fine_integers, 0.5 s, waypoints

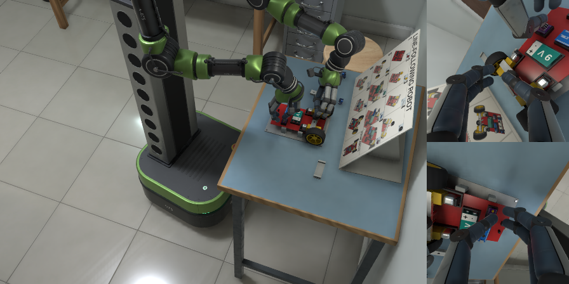R 454 -51 866, -11 -5 -99, -78 -61 12, 7, tips 0 -9 145, 12 16 147, -12 15 146. L 559 4 893, 17 -77 -62, -60 42 -68, 12, tips 0 15 145, 12 -14 147, -12 -14 147. Base. Camera 863 -981 2059, -36 48 -80, 83 55 -5
45365,-5113,86636,27336,-13421,-1209,682,0,-850,14517,1151,1627,14680,-1151,1457,14638,55935,437,89289,9784,-25264,13017,1158,0,1485,14542,1151,-1384,14683,-1151,-1382,14690,0,0,0

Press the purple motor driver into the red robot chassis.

45141,-5298,87345,27253,-13376,-1300,1012,0,-1229,14703,1152,1637,14675,-1151,1424,14579,56054,473,89172,9780,-25311,13007,1487,0,1762,14622,1152,-1394,14713,-1152,-1386,14717,-2,-3,-1
